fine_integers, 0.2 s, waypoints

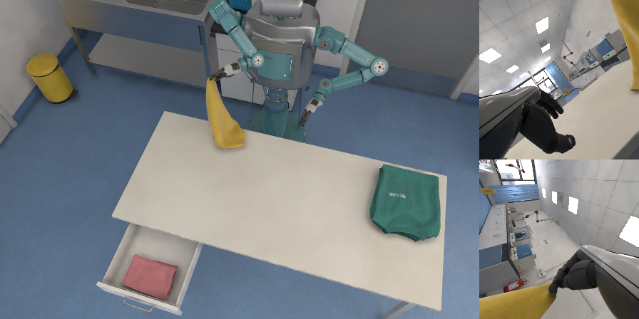R 465 -230 1253, 31 -80 -52, 65 -21 73, 0, tips 2 56 120, 19 31 117, 11 59 128. L 389 216 963, 54 -24 -80, -80 13 -58, 45, tips 15 -17 124, 21 -77 125, 4 -77 125. Base. Camera 1689 288 2678, -49 -17 -85, -27 96 -3
46451,-22966,125342,18882,9522,-1087,0,183,5566,11951,1897,3138,11688,1096,5886,12821,38897,21590,96292,-17245,21288,-8004,4528,1521,-1676,12429,2118,-7681,12521,420,-7727,12534,0,0,0

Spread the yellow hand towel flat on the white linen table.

46939,-24830,123623,18993,9587,-876,0,1887,8139,10581,1812,2762,11429,455,3872,11788,38492,21841,96275,-16727,21441,-7363,4526,1537,-1662,12429,2120,-7677,12519,416,-7717,12537,3,-26,0
